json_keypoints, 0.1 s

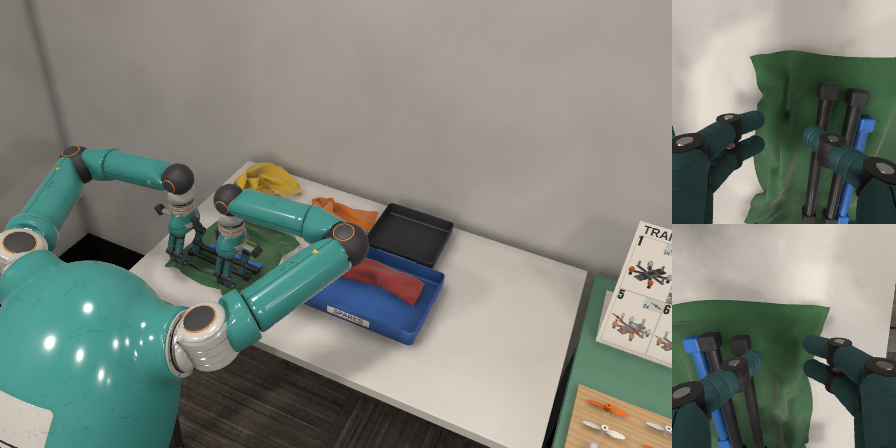R 406 -94 49, 0 0 -100, -100 9 0, 32, tips 0 -25 145, 12 24 146, -12 24 147. L 420 49 51, 2 0 -100, 100 -9 2, 32, tips 0 25 146, 12 -24 147, -12 -24 146. Base. Camera -546 -745 1163, 71 29 -64, 42 -91 5
{"right": {"points": [406.3, -94.2, 168.7, 432.0, -96.8, 48.7, 380.4, -92.0, 48.7], "thumb": [0.0, -25.3, 145.4], "index": [11.5, 23.5, 146.2], "middle": [-11.5, 23.7, 146.8]}, "left": {"points": [417.6, 49.2, 171.0, 445.9, 47.0, 51.6, 394.4, 51.4, 50.5], "thumb": [0.0, 25.0, 145.6], "index": [11.5, -23.9, 147.1], "middle": [-11.5, -23.8, 146.4]}, "base": [0.0, 0.0, 0.000]}

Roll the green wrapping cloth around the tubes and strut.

{"right": {"points": [407.7, -92.3, 166.3, 433.5, -95.0, 46.3, 381.8, -90.2, 46.3], "thumb": [0.0, -25.2, 145.6], "index": [11.5, 23.6, 146.3], "middle": [-11.5, 23.6, 146.0]}, "left": {"points": [416.5, 55.3, 167.5, 443.3, 53.2, 47.8, 391.8, 57.7, 47.3], "thumb": [0.0, 25.3, 145.6], "index": [11.5, -24.0, 147.0], "middle": [-11.5, -23.9, 146.4]}, "base": [0.0, -0.1, 0.000]}
